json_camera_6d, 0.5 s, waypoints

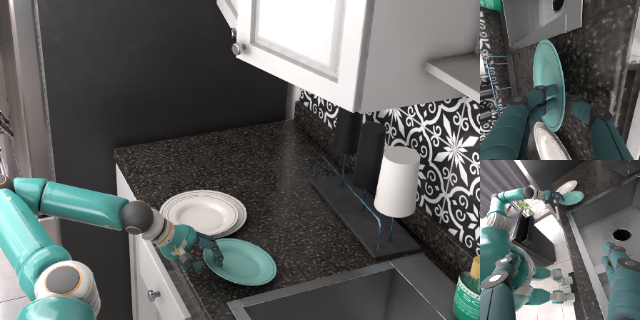R 151 334 1162, -48 9 88, 86 27 44, 126, tips 0 -75 146, 12 74 147, -12 74 147. L -63 239 1693, 67 49 55, -67 72 17, 0, tips 0 6 144, 12 -9 146, -12 -9 146. Camera 1088, 4 -87 -49
{"right": {"position": [0.151, 0.334, 1.162], "rotation": [0.194, -0.960, 0.201, 0.858, 0.265, 0.439], "gripper": 0.126, "thumb": [0.000, -0.075, 0.146], "index": [0.012, 0.074, 0.147], "middle": [-0.012, 0.074, 0.147]}, "left": {"position": [-0.063, 0.239, 1.693], "rotation": [0.310, 0.485, -0.817, -0.670, 0.722, 0.174], "gripper": 0.000, "thumb": [0.000, 0.006, 0.144], "index": [0.012, -0.009, 0.146], "middle": [-0.012, -0.009, 0.146]}}

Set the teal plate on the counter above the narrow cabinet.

{"right": {"position": [0.151, 0.333, 1.162], "rotation": [0.194, -0.960, 0.201, 0.858, 0.265, 0.440], "gripper": 0.126, "thumb": [0.000, -0.075, 0.146], "index": [0.012, 0.074, 0.147], "middle": [-0.012, 0.074, 0.147]}, "left": {"position": [-0.066, 0.256, 1.702], "rotation": [0.309, 0.485, -0.818, -0.671, 0.721, 0.174], "gripper": 0.000, "thumb": [0.000, -0.013, 0.133], "index": [0.012, 0.010, 0.137], "middle": [-0.012, 0.009, 0.137]}}
